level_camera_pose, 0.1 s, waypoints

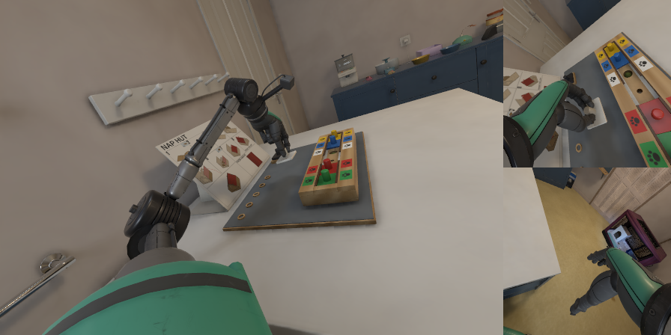R 288 33 -38, 0 100 0, 94 0 33, 96, tips 15 -12 123, 21 106 124, 4 106 125, -13 107 122, -28 104 102. L 28 179 599, 1 100 -4, -29 -4 -96, 10, tips 15 -33 124, 24 -58 125, 6 -58 125, -10 -40 61, -21 -40 55. Base. Head 72 11. Camera 292, -12 30 94, 92 38 0
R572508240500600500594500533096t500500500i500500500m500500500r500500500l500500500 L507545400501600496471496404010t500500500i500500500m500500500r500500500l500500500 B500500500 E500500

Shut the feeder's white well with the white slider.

L519544397502599490469491405000t501488496i499505499m500505498r500500498l500500499 B500500499
